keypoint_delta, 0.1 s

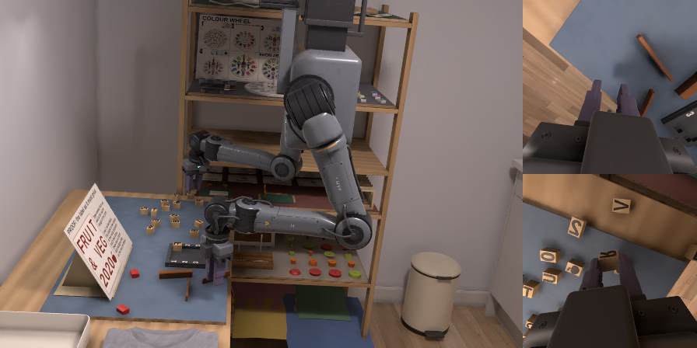R -207 837 2146, -10 98 16, 84 0 54, 27. L -68 837 1453, 0 100 0, -61 0 79, 26. Base. Camera 920, 3 33 94, 100 -8 0

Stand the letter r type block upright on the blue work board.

R546500440476489521452489525 L501500500 B500500500
